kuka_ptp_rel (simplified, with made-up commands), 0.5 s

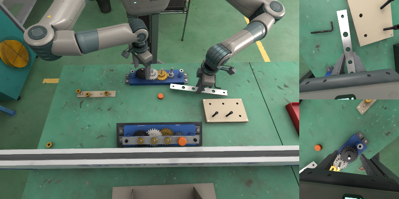R joints 85 30 -95 130 -99 87 -18, 434 -87 82, 0 0 -100, -88 -47 0, 92. L joints 75 40 -84 106 -102 89 -44, 582 202 45, 0 0 -100, 94 -33 0, 31. Torso joints 739. Base. Camera 933 -126 736, -44 7 -90, 18 98 -1

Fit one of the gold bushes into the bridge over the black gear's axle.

R: PTP_REL {A1 3.81, A2 11.85, A3 0.02, A4 -4.03, A5 2.60, A6 0.68, A7 -20.09}
L: PTP_REL {A1 3.29, A2 -4.10, A3 1.84, A4 6.55, A5 3.62, A6 4.50, A7 13.11}
L: GRIP(21.4)
